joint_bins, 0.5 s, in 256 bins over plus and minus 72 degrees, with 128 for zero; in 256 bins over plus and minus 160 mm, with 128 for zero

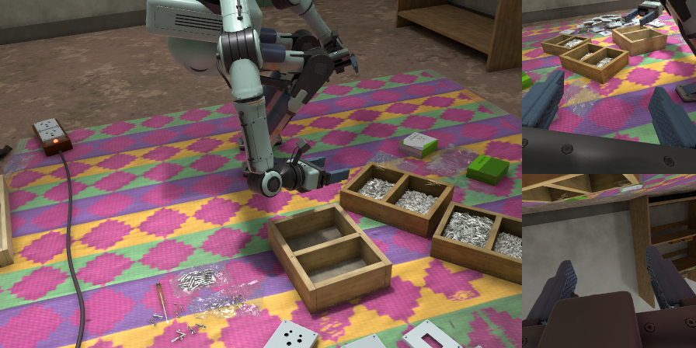R joints 84 104 22 43 51 79 12, 143 -414 180, 85 48 -24, -50 87 -3, 80. L joints 31 109 11 15 36 96 17, 309 117 236, -10 -98 -14, -96 14 -26, 94. Torso joints 7. Camera -115 -1442 829, 6 85 -53, 99 -12 -8

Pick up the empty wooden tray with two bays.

135 99 128 180 146 66 111 182 128 128 128 128 128 128 128 255 128
